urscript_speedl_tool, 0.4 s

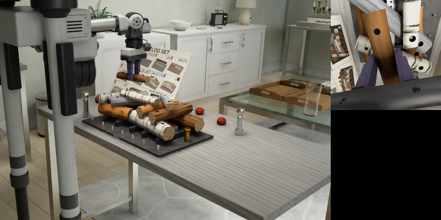R -120 373 1619, 0 100 -1, -57 -1 -82, 30. Base. Camera 565, 1 30 95, 100 -2 0

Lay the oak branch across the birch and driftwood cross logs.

speedl(in_tool([0.045, -0.001, 0.061, 0.03, 0.00, 0.00]), a=5)
rq_move(255)
set_base([0.000, 0.000, 0.000])
